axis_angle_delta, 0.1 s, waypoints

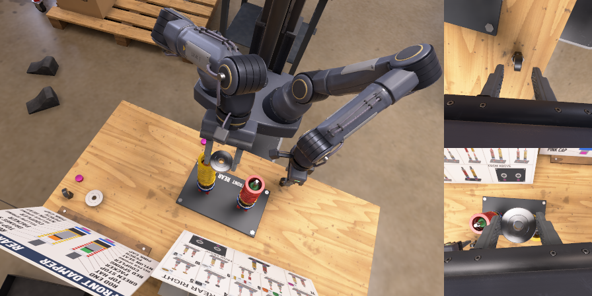R 539 40 328, 36 5 -93, 15 -99 0, 54. L 379 240 73, 0 0 -100, -98 -18 0, 42. Base. Camera 799 99 916, -45 -11 -89, -39 92 8

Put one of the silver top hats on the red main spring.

right position: -1.1 5.3 -1.4; rotation: 0.15 -0.33 0.93 1.3; gripper: 4.4
left position: 0.0 0.0 0.0; rotation: -0.47 0.30 0.83 0.3
base: 0.0 0.0 0.0
